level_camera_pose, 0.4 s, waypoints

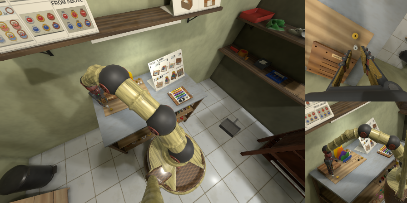R -425 776 474, 0 100 1, -56 1 -83, 30. Base. Camera 867, 1 85 53, 100 -1 0
R394694368500600501444501417030 B500500500

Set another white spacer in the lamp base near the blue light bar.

R394707369500600500444500417030
